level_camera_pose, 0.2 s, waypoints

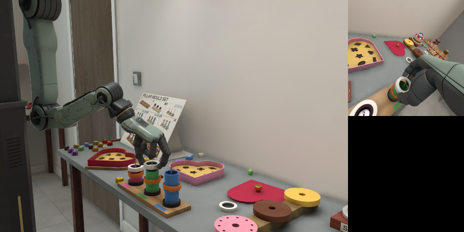R -78 336 1033, 4 99 11, 93 0 -36, 50, tips 19 21 149, 31 90 150, 8 90 150, -13 51 69. Base. Camera 1262, 0 17 98, 100 1 0
R481584508504599511593500464050t500500500i500500500m500500500r500500500 B500500500

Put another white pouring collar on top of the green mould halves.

R481585508504599511593500464035t501506499i500497500m500496499
